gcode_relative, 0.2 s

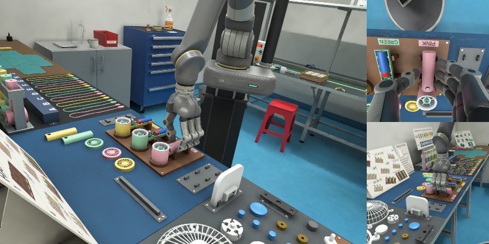R 419 -142 63, 1 2 -100, 60 80 2, 38, tips 0 -32 175, 30 29 178, 0 30 178, -30 29 178. Base. Camera 1206 -52 502, -90 -10 -42, -16 98 12

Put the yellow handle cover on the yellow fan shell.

G91 G1 X0.0 Y0.0 Z10.9 A0.0 B0.0 C0.0 S38.0
